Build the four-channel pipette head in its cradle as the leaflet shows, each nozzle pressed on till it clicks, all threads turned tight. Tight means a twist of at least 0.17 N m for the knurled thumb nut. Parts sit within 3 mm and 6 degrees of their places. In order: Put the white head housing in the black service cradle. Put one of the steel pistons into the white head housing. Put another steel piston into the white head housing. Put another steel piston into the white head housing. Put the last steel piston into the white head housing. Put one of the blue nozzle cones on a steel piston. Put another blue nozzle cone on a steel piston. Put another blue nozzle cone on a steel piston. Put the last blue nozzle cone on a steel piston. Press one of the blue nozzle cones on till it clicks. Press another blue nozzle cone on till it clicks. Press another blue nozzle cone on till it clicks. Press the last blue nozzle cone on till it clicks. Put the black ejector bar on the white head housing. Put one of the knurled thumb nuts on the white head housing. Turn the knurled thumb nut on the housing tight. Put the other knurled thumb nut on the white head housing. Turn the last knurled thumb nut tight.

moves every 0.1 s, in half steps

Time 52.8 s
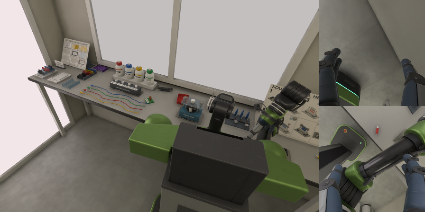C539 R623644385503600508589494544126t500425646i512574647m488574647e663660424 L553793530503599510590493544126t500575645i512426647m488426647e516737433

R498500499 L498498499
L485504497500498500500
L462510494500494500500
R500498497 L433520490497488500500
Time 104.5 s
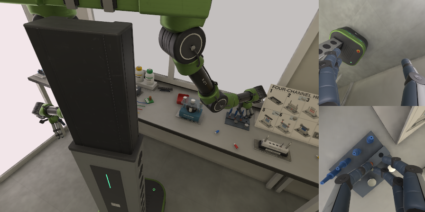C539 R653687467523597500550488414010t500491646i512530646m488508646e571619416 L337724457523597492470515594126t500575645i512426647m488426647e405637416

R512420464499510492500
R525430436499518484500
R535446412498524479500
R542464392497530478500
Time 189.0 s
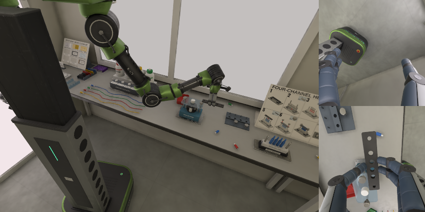C539 R589654456510599495456500410020t500482645i512519646m488519646e495625431 L265723489523597492470515594126t500575645i512426647m488426647e333637448

R498498499500500500500
hold
hold
hold
hold
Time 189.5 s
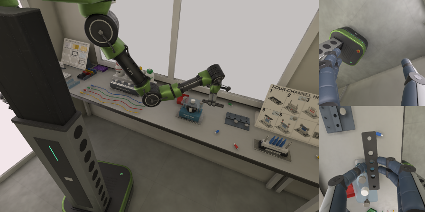C539 R589653457510599495456500410020t500482645i512519646m488519646e495625431 L265724490523597492470515594126t500575645i512426647m488426647e333637448

R497498498
hold
hold
B499497500
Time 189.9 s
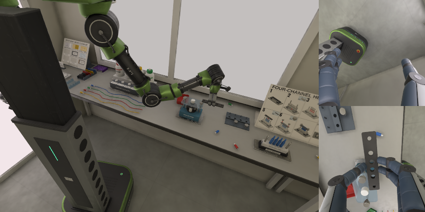C539 R589653456510599495456500410020t500482645i512519646m488519646e495625431 L265724489523597492470515594126t500575645i512426647m488426647e333637448

B498491500
B495483500
B493474500
B490465500
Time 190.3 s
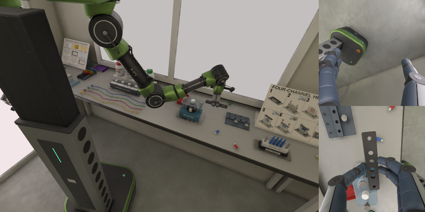C539 R595653453510599495456500410020t500482645i512519646m488519646e500625428 L272724486523597492470515594126t500575645i512426647m488426647e339637445

B488457500
R505502496 B486450500
B485444500
B483440500
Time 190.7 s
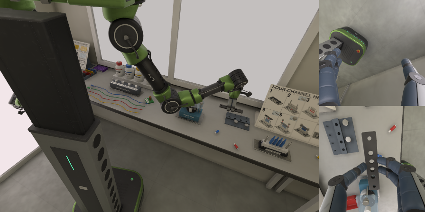C539 R616653443510599495456500410020t500482645i512519646m488519646e519625419 L293724476523597492470515594126t500575645i512426647m488426647e358637436

B482437500
B482435500
B482434500
B482435500
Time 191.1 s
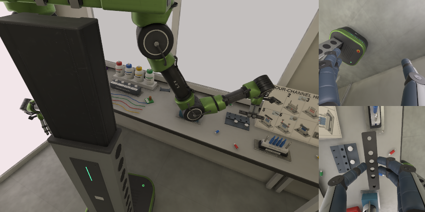C539 R642653430510599495456500410020t500482645i512519646m488519646e544625407 L318724463523597492470515594126t500575645i512426647m488426647e382637424

B482437500
B483440500
B485445500
B487451500
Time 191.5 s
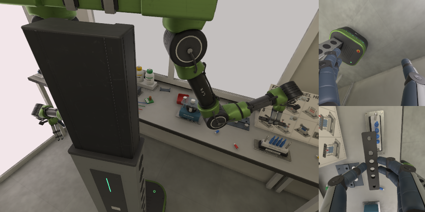C539 R662654420510599495456500410020t500482645i512519646m488519646e568625395 L339723453523597492470515594126t500575645i512426647m488426647e406637412

B488458500
B490465500
B493474500
B495483500
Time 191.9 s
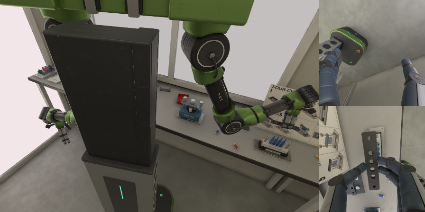C539 R677654412510599495456500410020t500482645i512519646m488519646e582625388 L354723445523597492470515594126t500575645i512426647m488426647e420637405

B497492500
hold
hold
hold
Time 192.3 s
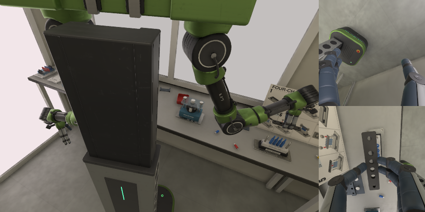C539 R677653412510599495456500410020t500482645i512519646m488519646e583625387 L354724445523597492470515594126t500575645i512426647m488426647e422637404

hold
hold
hold
hold
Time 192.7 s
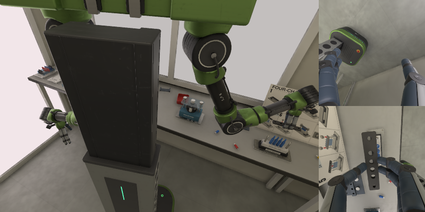C539 R678654412510599495456500410020t500482645i512519646m488519646e584625387 L354723445523597492470515594126t500575645i512426647m488426647e422637404

hold
hold
R498514499
R500532500
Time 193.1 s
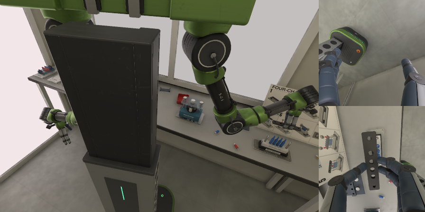C539 R678655412510599495456500410020t500482645i512519646m488519646e584625387 L354724445523597492470515594126t500575645i512426647m488426647e422637404

R503556500
R506564502
R503562502
R502550501
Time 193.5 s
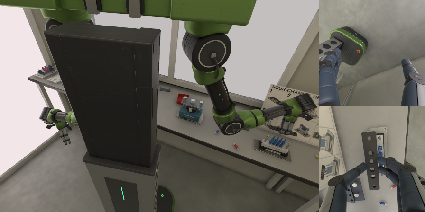C539 R679666413510599495456500410020t500482645i512519646m488519646e582626387 L354724445523597492470515594126t500575645i512426647m488426647e422637404

R500528500
hold
hold
R498498499
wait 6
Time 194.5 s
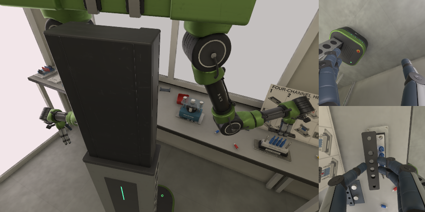C539 R679668413510599495456500410020t500482645i512519646m488519646e581626387 L354724445523597492470515594126t500575645i512426647m488426647e422637404

R491500486499498502500
R486502472498498503500
R482506464
R483510465498500503500
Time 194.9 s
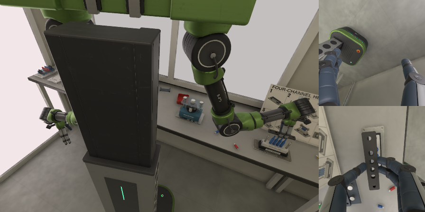C539 R677669409509599494457499410020t500482645i512519646m488519646e580627386 L354724445523597492470515594126t500575645i512426647m488426647e422637404

R487516478
R494518488
R498522496
R498522499
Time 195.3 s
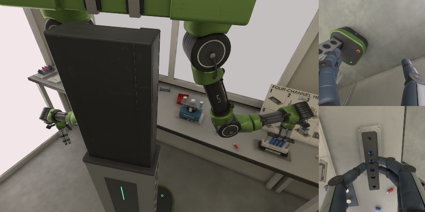C539 R676673407508599494457498410020t500482645i512519646m488519646e579627385 L354724445523597492470515594126t500575645i512426647m488426647e422637404

R498524499
R498524499
R497518498
hold
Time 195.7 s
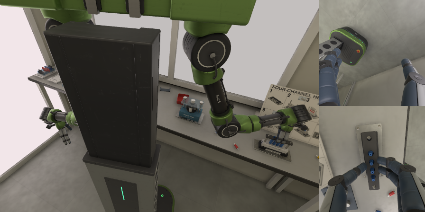C539 R676677407508599494457498410020t500482645i512519646m488519646e579628385 L354724445523597492470515594126t500575645i512426647m488426647e422637404

hold
R498498499
hold
Rt500513495i500487495m500486495
Rt500505499i500495499m500495499
Rt500499500i500501500m500501500
Rt500498500i500502500m500502500
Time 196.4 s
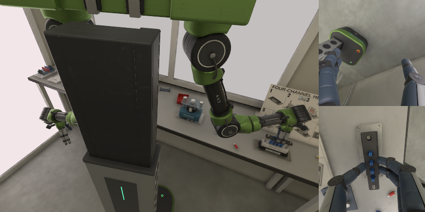C539 R676677407508599494457498410023t500480645i512520646m488520647e578628385 L354724445523597492470515594126t500575645i512426647m488426647e422637404

Rt500497500i500503500m500503500
Rt500497500i500504500m500504500
Rt500495500i500505500m500505500
hold
Rt500497500
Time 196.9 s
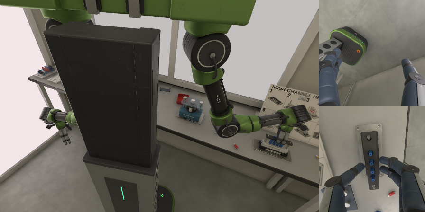C539 R676677407508599494457498410033t500475645i512525646m488525647e578628385 L354724445523597492470515594126t500575645i512426647m488426647e422637404

hold
R498496499
R498474499
R498448499
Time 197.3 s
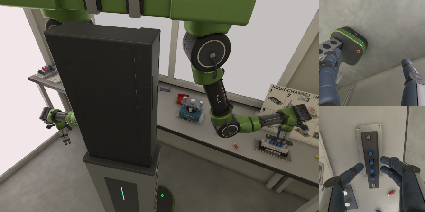C539 R676675407508599494457498410035t500473645i512526646m488526647e578628385 L354724445523597492470515594126t500575645i512426647m488426647e422637404

R496422505500496497500
R491414516498490493500
R481436536497480488500
R470468555495470484500
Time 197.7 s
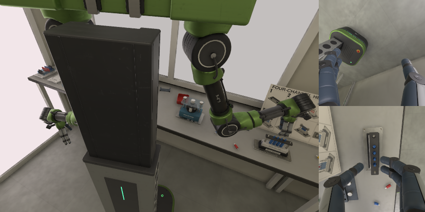C539 R674662411513599493464498407035t500473645i512526646m488526647e578628386 L354724445523597492470515594126t500575645i512426647m488426647e422637404

R462498569496462482500
R459510576495458484500
R461512580498456489500
R461510580499454494500
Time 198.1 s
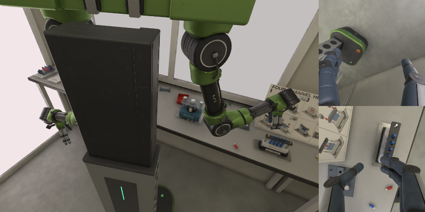C539 R668663424524597495488498401035t500473645i512526646m488526647e572630388 L354724445523597492470515594126t500575645i512426647m488426647e422637404

R461514580500454503500
R461522580500454510500
R465538578501456516500
R467552575500458520500
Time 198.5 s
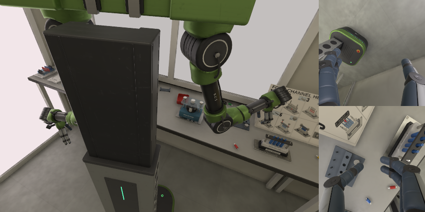C539 R661668439519598501516498401035t500473645i512526646m488526647e573629392 L354724445523597492470515594126t500575645i512426647m488426647e422637404

R469566572498460523500
R470572567495462526500
R474568558495468524500
R480556545496476519500
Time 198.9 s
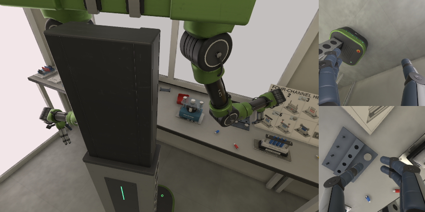C539 R656681451504600500537499407035t500473645i512526646m488526647e581625398 L354724445523597492470515594126t500575645i512426647m488426647e422637404

R487534525499486512500
R493514510
R497502500
R498498499500500500500
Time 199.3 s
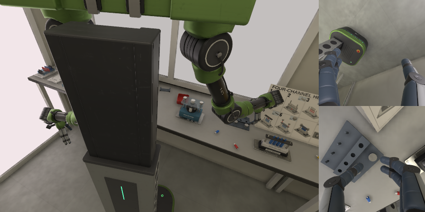C539 R655684453500600500541500409035t500473645i512526646m488526647e584622401 L354724445523597492470515594126t500575645i512426647m488426647e422637404

R500498497
R500502497t500502500i500498500m500498500
R500516497t500503499m500497499
R500532497t500502500i500498500m500498500
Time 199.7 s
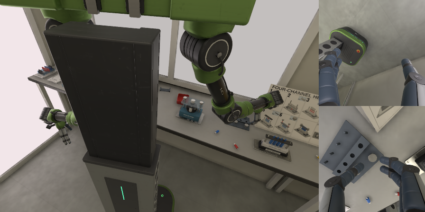C539 R655686453500600500541500409032t500475645i512525646m488524646e584622401 L354724445523597492470515594126t500575645i512426647m488426647e422637404

R501544498t500504499i500497499m500497499
R500548500t500499500i500501500m500501500
R498542499t500499500i500500501m500500501
R498532499i500500501m500500501
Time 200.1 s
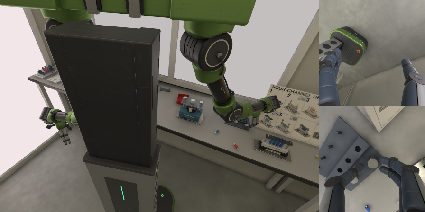C539 R655694453500600500541500409031t500476645i512524647m488524647e585621402 L354724445523597492470515594126t500575645i512426647m488426647e422637404

R498518499t500500501
hold
hold
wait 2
Rt500505500i500494500m500494500
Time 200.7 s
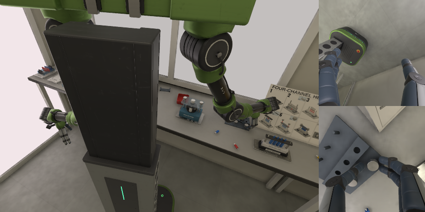C539 R655696453500600500541500409030t500476646i512523647m488523647e586621402 L354724445523597492470515594126t500575645i512426647m488426647e422637404

R500498497
Rt500506500i500494500m500494500
Rt500506500i500494500m500494500
Rt500506500i500494500m500494500
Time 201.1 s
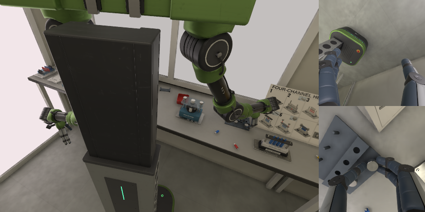C539 R655695453500600500541500409018t500482646i512517647m488517647e586621402 L354724445523597492470515594126t500575645i512426647m488426647e422637404

Rt500502499i500498499m500498499
Rt500506497i500495498m500495498
Rt500511495i500492496m500492496
Rt500514494i500489496m500490496
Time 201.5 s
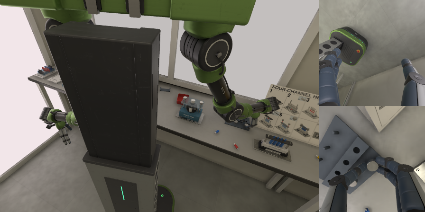C539 R655696453500600500541500409016t500483645i512516647m488516647e586621402 L354724445523597492470515594126t500575645i512426647m488426647e422637404

R498498499m500490496
R498486499
R498464499
R498440499t500512496m500490496
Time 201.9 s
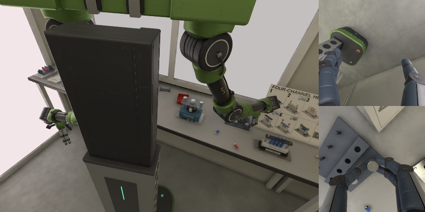C539 R655692453500600500541500409015t500483645i512516647m488516647e585621402 L354724445523597492470515594126t500575645i512426647m488426647e422637404

R501422498
R512414494
R532414491501498496500
R557424483503498492500
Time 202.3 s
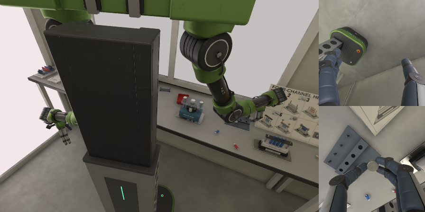C539 R658678452502600500542500409015t500483645i512516647m488515646e585621401 L354724445523597492470515594126t500575645i512426647m488426647e422637404

R584440477507496488500
R601456468507494488500
R608462458506494485500
R605464446505494486500
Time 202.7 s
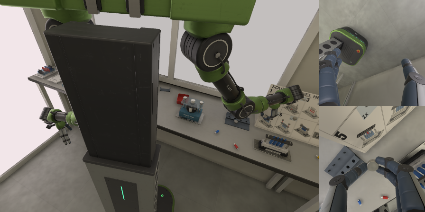C539 R674671448508600504544500410015t500483645i512516647m488515646e596614401 L354724445523597492470515594126t500575645i512426647m488426647e422637404

R596462434506494489500
R584460420503492492500
R570458408501492496500
R553458398500492500500
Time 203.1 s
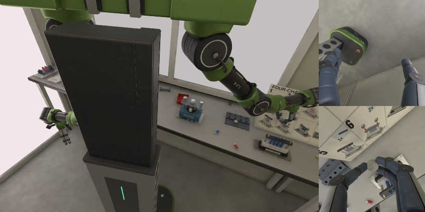C539 R691664433513599507549499413015t500483645i512516647m488515646e607605396 L354724445523597492470515594126t500575645i512426647m488426647e422637404

R536458390496492505500
R514458386494492508500
R491460384491494513500
R474476391489494514500
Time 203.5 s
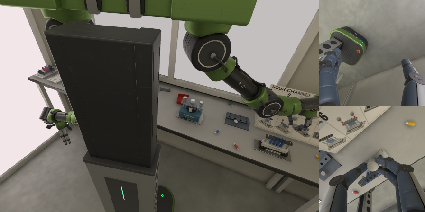C539 R693657413508600504552499415015t500483645i512516647m488515646e612600388 L354724445523597492470515594126t500575645i512426647m488426647e422637404

R466504401490494517500
R469530425492496514500
R480546453494498508500
R490540480
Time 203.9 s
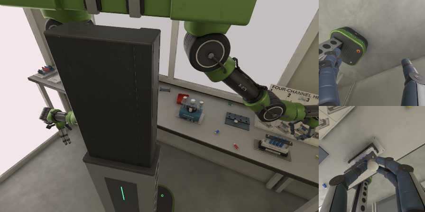C539 R689662401500600500554499416015t500483645i512516647m488515646e612600383 L354724445523597492470515594126t500575645i512426647m488426647e422637404

R495524494
hold
R497500500500500500500
hold
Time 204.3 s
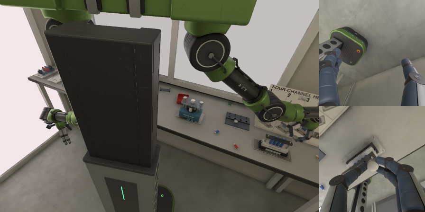C539 R689665401500600499555499416015t500483645i512516647m488515646e612601383 L354724445523597492470515594126t500575645i512426647m488426647e422637404

hold
hold
R498510499500500497500
R498524499
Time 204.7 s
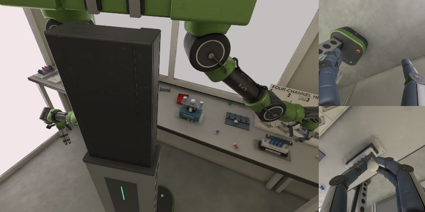C539 R689666401501600499555499416015t500483645i512516647m488515646e612600383 L354724445523597492470515594126t500575645i512426647m488426647e422637404

R496530499498500496500
R497526498
R497520498
R498516499
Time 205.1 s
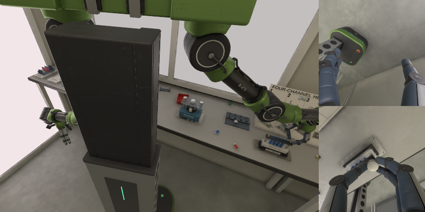C539 R689671401502600498555497416015t500483645i512516647m488515646e612601383 L354724445523597492470515594126t500575645i512426647m488426647e422637404

R498508499501504498500
R497504500500514500500
R498500499500550500500
R500500500500588500500
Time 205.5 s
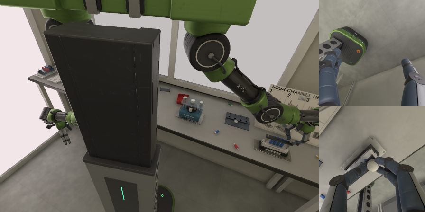C539 R689672401502600497540497408015t500483645i512516646m488515646e611602383 L354724445523597492470515594126t500575645i512426647m488426647e422637404

R500500497501618498500
R501500498501628498500
R501500498501630498500
R501500498501630498500
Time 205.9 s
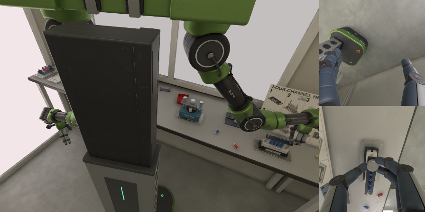C539 R689672401500600497467497406015t500483645i512516646m488515646e599615382 L354724445523597492470515594126t500575645i512426647m488426647e422637404

R500500497501630498500
R500500497501624498500
R501498498501588498500
hold
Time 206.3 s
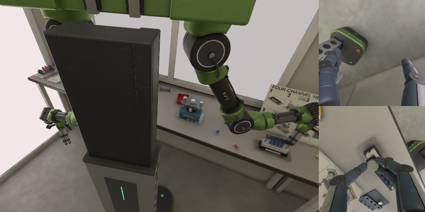C539 R689672401498600498416497446015t500483645i512516646m488515646e590621384 L354724445523597492470515594126t500575645i512426647m488426647e422637404

hold
hold
hold
R498496499501498498500t500506498i500495498m500495498
R497494498505490496500t500499500i500499500m500499500
